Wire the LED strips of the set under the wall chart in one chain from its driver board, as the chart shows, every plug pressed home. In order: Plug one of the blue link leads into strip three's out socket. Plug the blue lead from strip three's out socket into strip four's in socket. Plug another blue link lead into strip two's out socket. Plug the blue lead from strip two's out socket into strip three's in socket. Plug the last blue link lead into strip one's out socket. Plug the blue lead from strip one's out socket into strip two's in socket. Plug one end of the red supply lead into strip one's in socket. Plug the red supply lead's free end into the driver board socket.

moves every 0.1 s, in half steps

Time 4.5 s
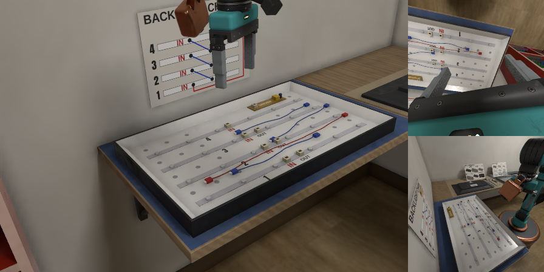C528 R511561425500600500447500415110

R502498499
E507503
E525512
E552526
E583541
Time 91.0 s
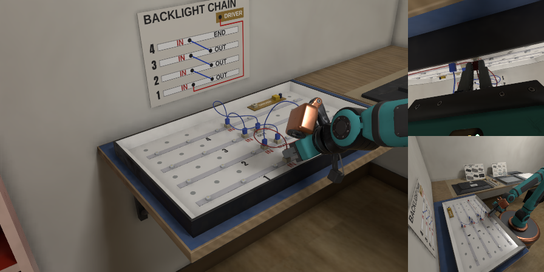C528 R545624452456562565417500444012

R500514500
R500516500
R502512501
R502510501
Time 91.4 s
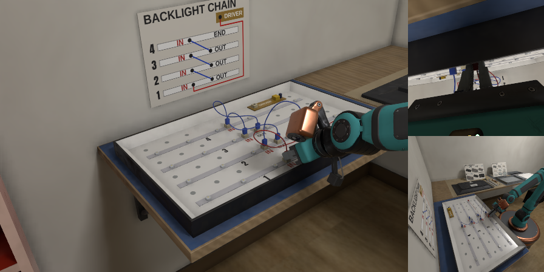C528 R545626452456561566417500444012

hold
hold
R502504501
R502500501496500499514
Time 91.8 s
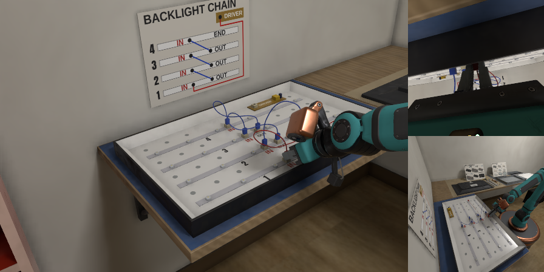C528 R545626452455560566417500444012

R500498500496500499509
hold
hold
hold
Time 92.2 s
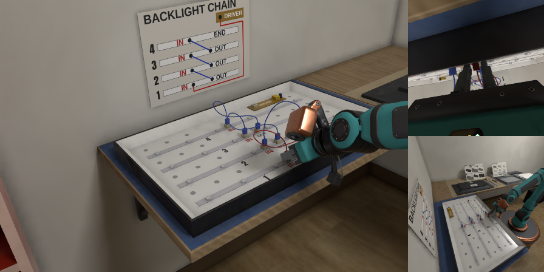C528 R545626453456562565417500444021

hold
R514476480
R527454465501500498510
R540428470506498490500
R539422494512496479500
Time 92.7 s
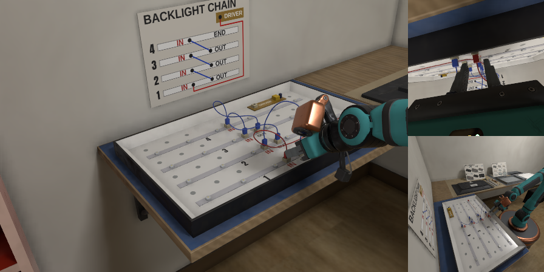C528 R548619448457562566417502444031

R537432521518494470500
R537446534519492464500
R538462539518492462500
R538468542518492459500
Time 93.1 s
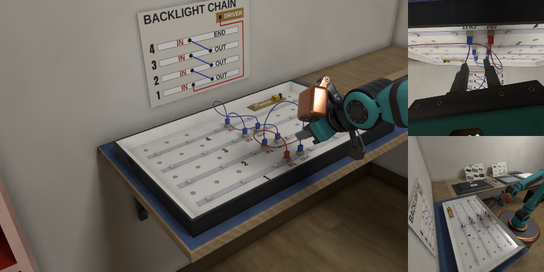C528 R555609453466562571423525441031

R537476540516494459500
R536476540515494458500
R538480539512494457500
R537482540510492457500
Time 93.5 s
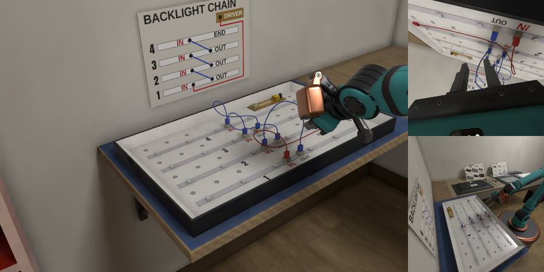C528 R561605461479563575435549442031

R538484540509492457500
R537488539507492458500
R536486538506492458500
R535490537503492456500
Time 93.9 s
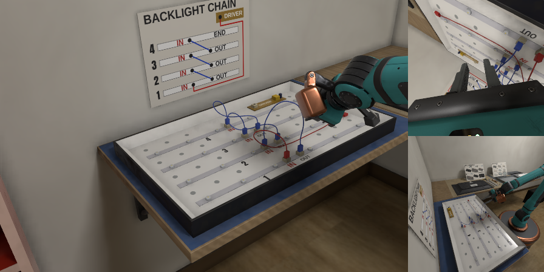C528 R568603468492563577454566441031

R534492538502492456500
R535492539501494456500
R536492540498494458500
R535494539495494456500
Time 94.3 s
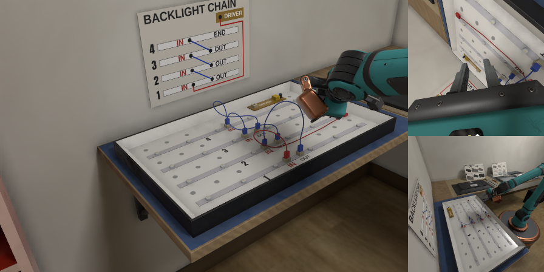C528 R574602475505563578477576440031

R534494539493492456500
R533498538492492457500
R535498539491492457500
R533500539489492459500
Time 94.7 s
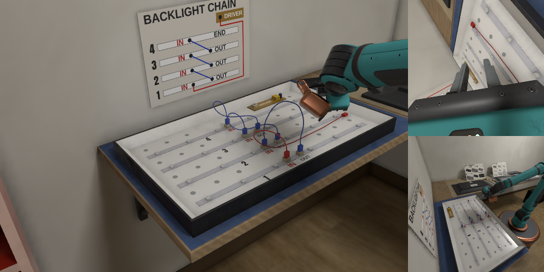C528 R580601483518563575501576435031

R532502538487492460500
R534502539487492460500
R533504539483492459500
R532506541482492459500
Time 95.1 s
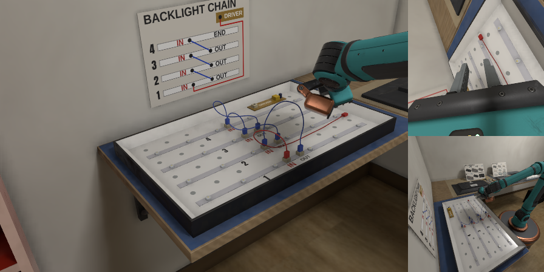C528 R586602490531564571523567430031

R531508538479492460500
R533510539479492463500
R532512539478492464500
R531514539477492464500
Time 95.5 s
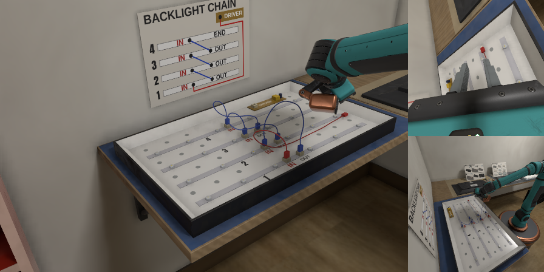C528 R591604498542564564541549423031

R530518539476492465500
R533520540473492467500
R532526540472492467500
R532532540469492469500
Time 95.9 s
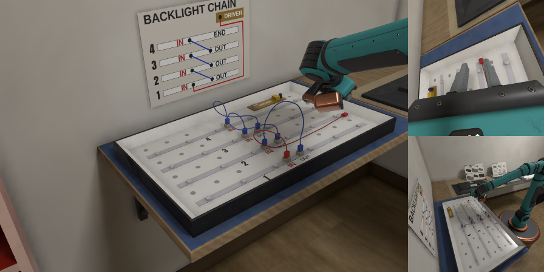C528 R597608505552564556554525420031

R529542536471492471500
R528550534472492475500
R519554523480496482500
R513550513490498490500
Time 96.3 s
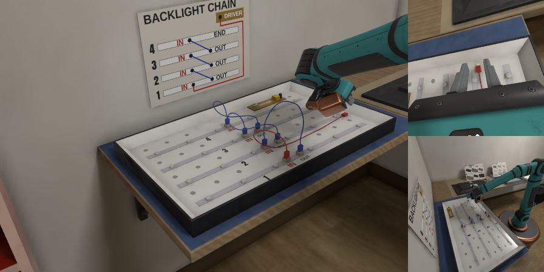C528 R601616511559565548560504420031

R504530502496500495500
hold
R500500497
hold
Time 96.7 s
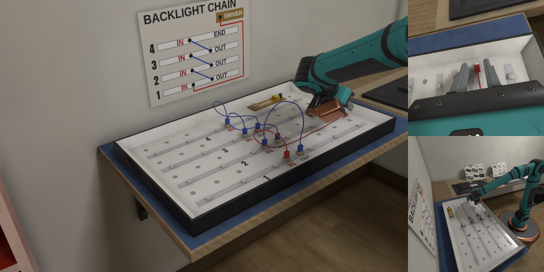C528 R602622513561564546560499420031

hold
R501508502501502502490
R503518503501504502500
R504526505
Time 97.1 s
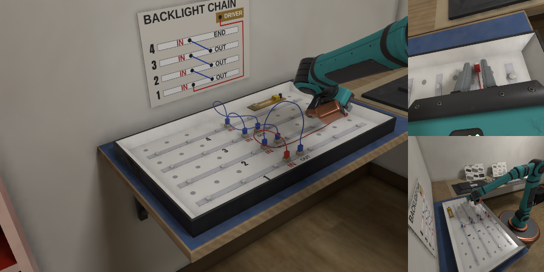C528 R602624513562564545559500419021

R504522502
R506518500
R504514499
R503508500
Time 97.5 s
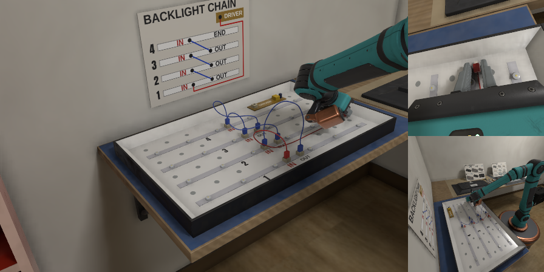C528 R603628514562564545559500419021

hold
hold
R500498497500500500479
hold
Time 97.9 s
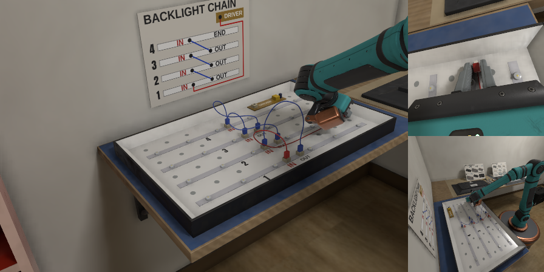C528 R603628514562564545559500419013

hold
hold
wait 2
R493476501507502505500
R484458503513504512500
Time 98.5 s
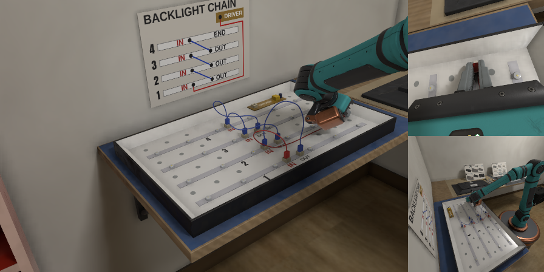C528 R603628514562564545558501419012

R471452509524506522500
R465468511529508528500
R460482514530508532500
R458486513529510533500
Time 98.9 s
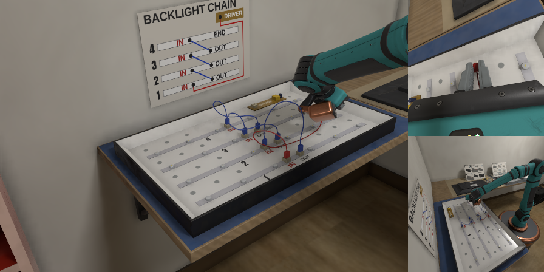C528 R597622516554565553553522418012

R457486512527510537500
R458490512526510538500
R459490512525510539500
R457492513522510538500
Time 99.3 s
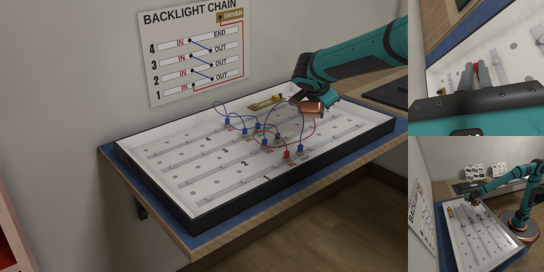C528 R589620519543567560539546420012

R456492515521510539500
R456492515518510540500
R456492514517510543500
R456492514516510543500
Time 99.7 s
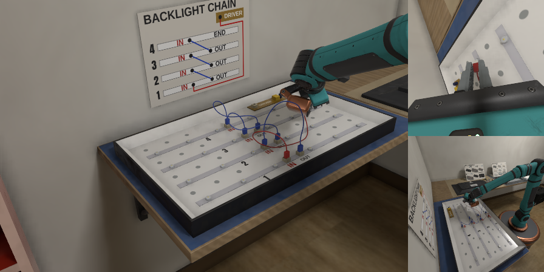C528 R581619522530569566520563425012

R454494514515512544500
R454494514511512543500
R452494515508512544500
R454494515507512544500
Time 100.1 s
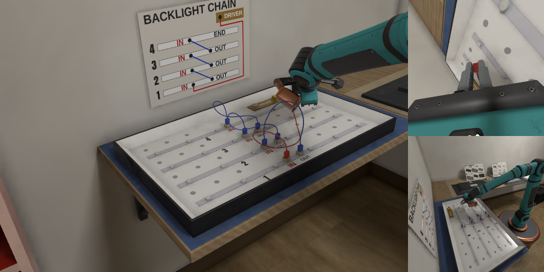C528 R574619524519570569499570429012

R454496516505512544500
R454496515502512544500
R452496516501514544500
R451494514498514545500
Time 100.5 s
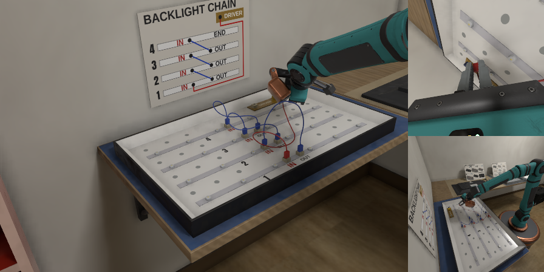C528 R564619528503572569470567432012

R451496515497514545500
R451496514493514543500
R451496514492514542500
R450496515491514542500
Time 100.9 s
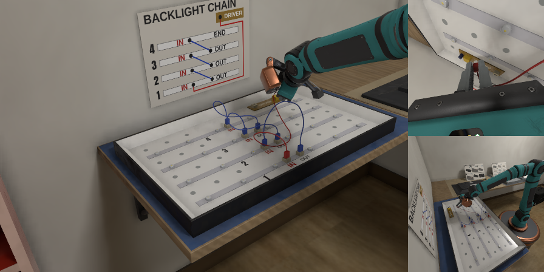C528 R555619531490574567447553434012

R452496516488516542500
R451496516486516541500
R449498514483516539500
R448498515482516538500
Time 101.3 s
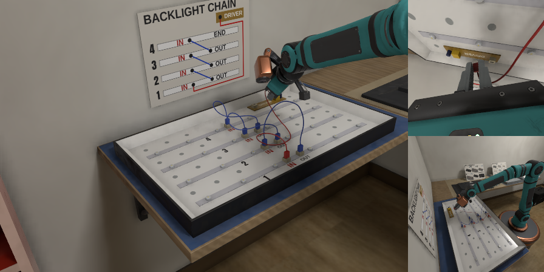C528 R546619534478575562430532436012

R447498515481516538500
R449502514480516537500
R457512511481514531500
R467518508486510523500
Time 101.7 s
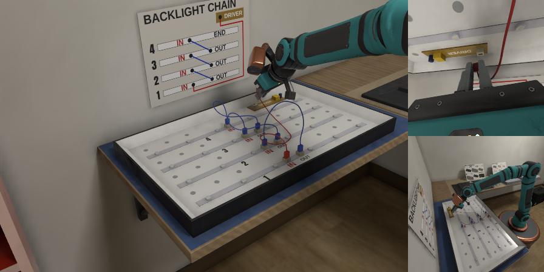C528 R537620537467576555419507442012

R482516505492506512500
hold
R499498497
R501496496500500500500
